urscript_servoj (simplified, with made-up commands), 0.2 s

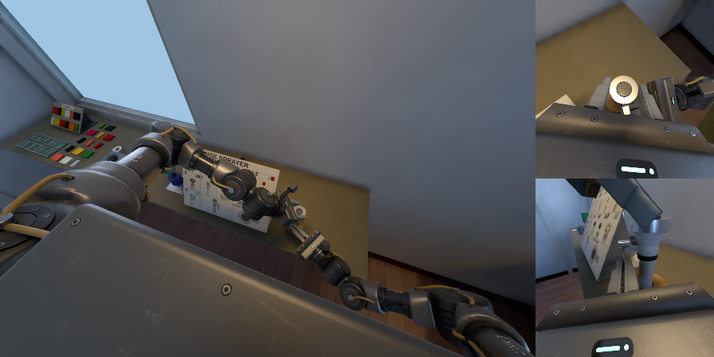R joints 32 25 -112 86 47 10 -148, 392 23 931, 48 87 0, 86 -48 17, 3. L joints 65 29 -109 123 -14 -52 -94, 427 15 1004, 45 -56 -70, -78 -62 -1, 47. Torso joints 919. Camera 117 25 1606, 55 20 -81, 34 -94 0
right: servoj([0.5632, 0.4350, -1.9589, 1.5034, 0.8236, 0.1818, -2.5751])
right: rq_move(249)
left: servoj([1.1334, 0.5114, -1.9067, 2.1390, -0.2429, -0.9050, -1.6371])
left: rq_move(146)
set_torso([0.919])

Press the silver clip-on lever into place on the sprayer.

right: servoj([0.5580, 0.4293, -1.9563, 1.4828, 0.8208, 0.1893, -2.5661])
right: rq_move(255)
left: servoj([1.1324, 0.5085, -1.9081, 2.1283, -0.2471, -0.8964, -1.6320])
left: rq_move(159)
